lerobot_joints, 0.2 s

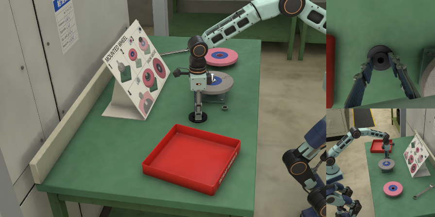R joints 6 51 3 68 -3 61 7, 654 -52 32, 0 0 -100, -17 -99 0, 43. Torso joints 298. Base. Camera 981 1288 935, -12 -83 -54, -98 17 -5
{"j1.pos": 6.5, "j2.pos": 51.4, "j3.pos": 3.2, "j4.pos": 67.6, "j5.pos": -3.0, "j6.pos": 60.9, "j7.pos": 6.6, "grip.pos": 31, "t1.pos": 297.8, "forward.pos": 0.0, "left.pos": 0.0, "turn_left.pos": 0.0}

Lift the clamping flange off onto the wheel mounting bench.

{"j1.pos": 6.4, "j2.pos": 51.7, "j3.pos": 3.2, "j4.pos": 67.0, "j5.pos": -3.0, "j6.pos": 61.5, "j7.pos": 6.6, "grip.pos": 41, "t1.pos": 297.8, "forward.pos": 0.0, "left.pos": 0.0, "turn_left.pos": 0.0}
